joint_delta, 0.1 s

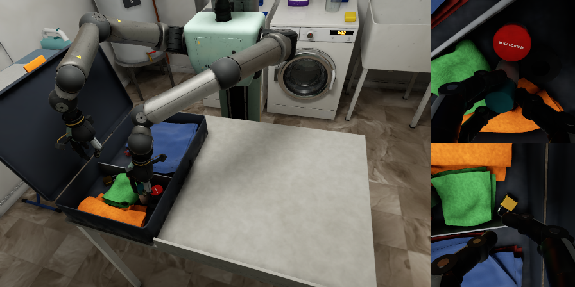R joints 125 26 -136 68 -79 36 -146, 639 -330 201, 0 -7 -100, -3 -100 7, 52, tips 0 -16 145, 23 8 146, 0 54 146, -23 49 146. L joints 102 -17 -123 42 -54 35 38, 664 -152 81, 11 -25 -96, 57 81 -15, 27, tips 0 21 144, 23 -5 145, 0 -24 147, -23 -6 146. Torso joints 650. Base. Camera 1099 368 853, -65 -30 -70, -32 94 -10

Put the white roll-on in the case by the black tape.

R499499499498500501499501t500501500i500500500m500500500r500500500 L498499499498501499500486t500497499i500500500m500503499r500501500 B500500500
